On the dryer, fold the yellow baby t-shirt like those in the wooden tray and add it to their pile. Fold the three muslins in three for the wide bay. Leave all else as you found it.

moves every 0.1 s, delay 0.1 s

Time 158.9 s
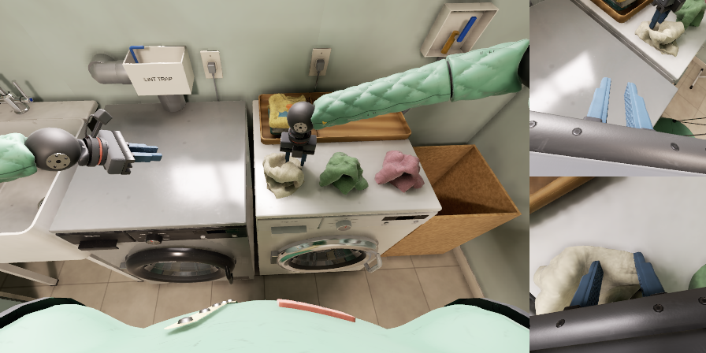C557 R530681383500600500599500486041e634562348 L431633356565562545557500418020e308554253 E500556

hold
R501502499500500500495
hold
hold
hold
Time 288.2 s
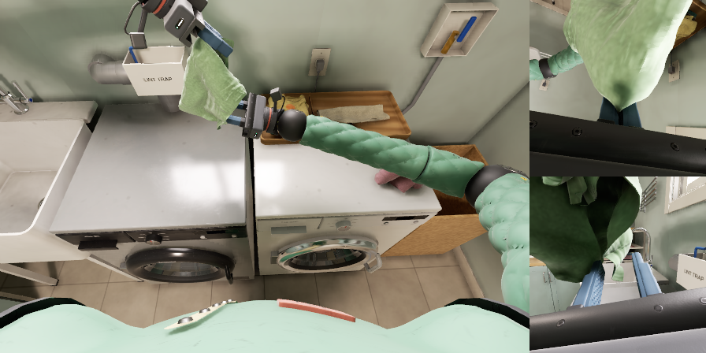C557 R470611377404473504509481598037e636624319 L485572372565574517475500597002e336515311 E500556

hold
hold
R501499499500500500483
hold
hold
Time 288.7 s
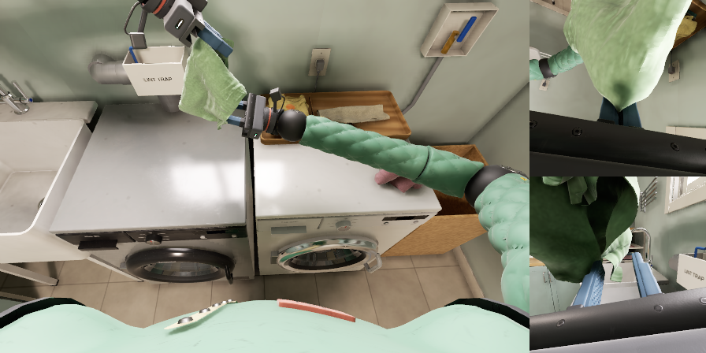C557 R470611377404473504509481598037e636624319 L485572372565574517475500597002e336515311 E500556

hold
R501498499500500500490
R501498499500500500490
R501498499500500501495
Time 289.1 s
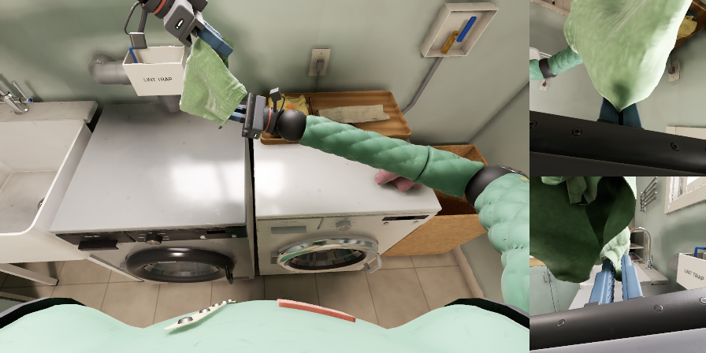C557 R470611377404473504509481598010e636624319 L485572372565574517475500597002e336515311 E500556

R501499498500500501495
hold
R501498499
hold
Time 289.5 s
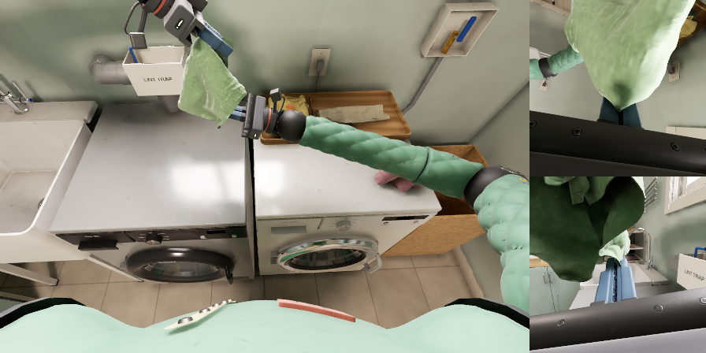C557 R469611377404473504509481598002e636625319 L485572372565574517475500597002e336515311 E500556

hold
hold
hold
hold
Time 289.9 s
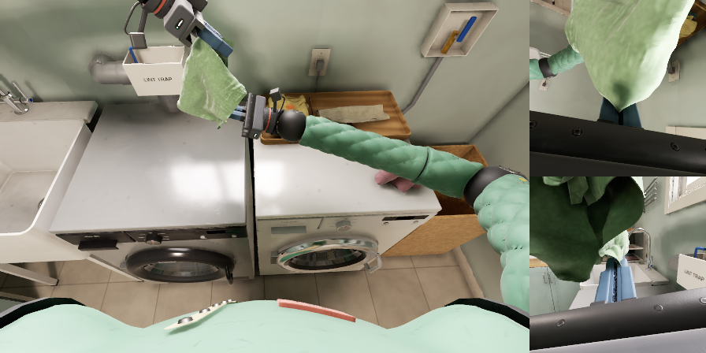C557 R469611377404473504509481598002e636625319 L485572372565574517475500597002e336515311 E500556

hold
hold
hold
hold
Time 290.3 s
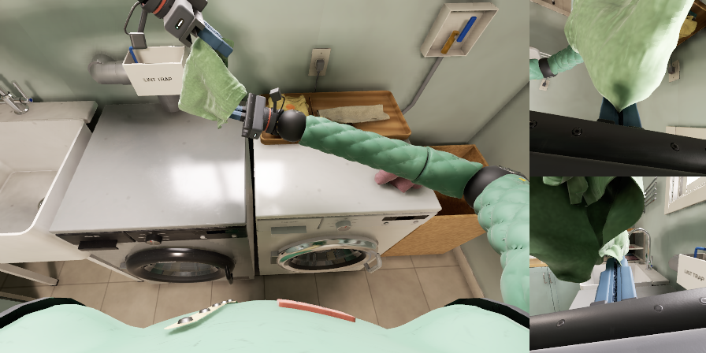C557 R469611377404473504509481598002e636625319 L485572372565574517475500597002e336515311 E500556

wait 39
R502498498
hold
hold
R501499499
hold
R501499499500499499500
R501499498499495497500 L500499498500502500500
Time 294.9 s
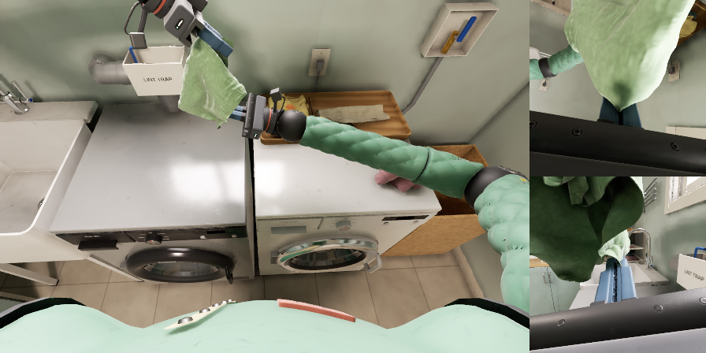C557 R470611377404473504509481598002e636624319 L485572372565574517475500597002e336515311 E500556

R501498497498491495500 L499499498500505500500
R501498497497488494500 L496499499500507501500
R502497498497487494500e499456530 L493499499500507501500
R503496499497487493500 L490500498500507501500
